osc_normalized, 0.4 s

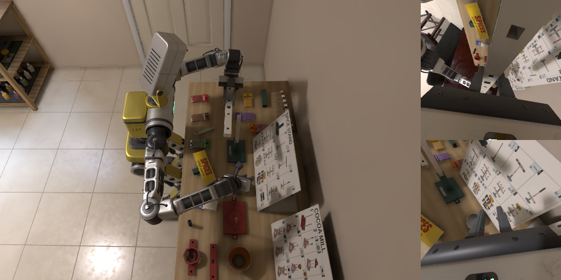R 445 -353 217, 55 51 -66, 83 -44 34, 26. L 376 -29 340, -12 -69 -71, 99 -9 -8, 30. Base. Camera 310 -916 1402, -2 54 -84, 100 -2 -4

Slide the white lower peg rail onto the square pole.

[0.000, 0.000, 0.000, 0.000, 0.000, 0.000, 0.53, 0.086, -0.106, 0.047, 0.235, -0.111, 0.076, 1.00, 0.000, 0.000, 0.000]
